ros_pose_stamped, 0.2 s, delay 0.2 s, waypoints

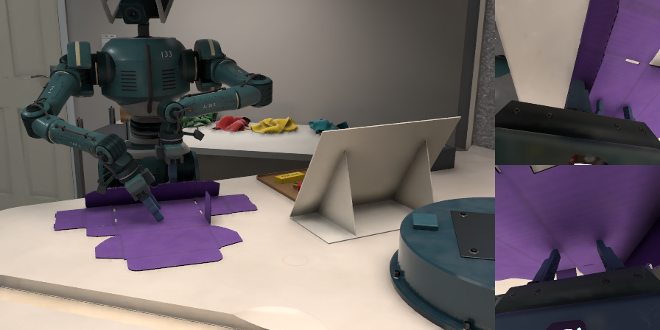R 556 -37 18, 1 52 -86, -100 2 0, 69. L 442 23 57, -1 0 -100, 100 2 -1, 0. Base. Camera 2005 -179 542, -93 25 -27, 26 96 -1
right_pose: {position: {x: 0.5560, y: -0.0365, z: 0.0182}, orientation: {x: -0.676, y: 0.687, z: 0.186, w: 0.192}}
right_gripper: {position: 0.0695}
left_pose: {position: {x: 0.4420, y: 0.0234, z: 0.0571}, orientation: {x: -0.698, y: -0.716, z: 0.004, w: 0.001}}
left_gripper: {position: 0.0000}
base: {forward: 0.0000, left: 0.0000, turn_left: 0.000}

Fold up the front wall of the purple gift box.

right_pose: {position: {x: 0.5545, y: -0.0369, z: 0.0093}, orientation: {x: -0.673, y: 0.692, z: 0.183, w: 0.187}}
right_gripper: {position: 0.0700}
left_pose: {position: {x: 0.4634, y: 0.0258, z: 0.0331}, orientation: {x: -0.697, y: -0.717, z: 0.002, w: 0.001}}
base: {forward: -0.0002, left: 0.0002, turn_left: 0.000}
